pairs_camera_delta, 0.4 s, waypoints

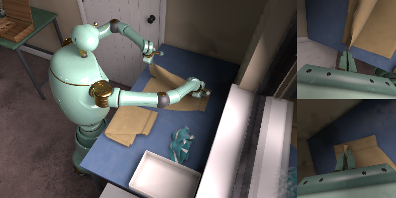R 382 -33 1631, 50 30 81, -36 93 -12, 8. L 21 -258 1647, 16 32 93, -38 89 -25, 3. Base. Camera 1338, 0 -63 -77

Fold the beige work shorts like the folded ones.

R: position x=+0 y=+2 z=+1 rotation rx=-0.5 ry=-0.2 rz=+0.3 grip=-4 | L: position x=-8 y=+16 z=-4 rotation rx=-0.6 ry=-0.4 rz=+0.2 grip=+3 | base forward=+0 left=+0 turn_left=+0.0
